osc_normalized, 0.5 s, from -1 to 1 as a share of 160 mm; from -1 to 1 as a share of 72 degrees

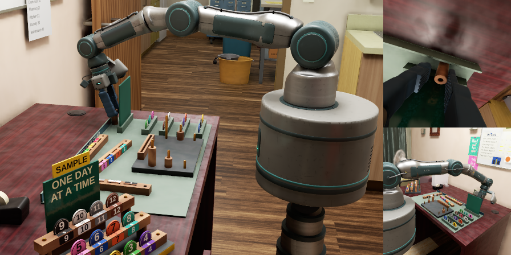R 713 -84 53, -32 -7 -94, 19 -98 1, 32. Base. Camera -34 1436 616, 27 -90 -35, -95 -30 3

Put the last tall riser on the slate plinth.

[-0.001, 0.001, -0.003, 0.000, 0.000, 0.000, 1.00, 0.000, 0.000, 0.000]
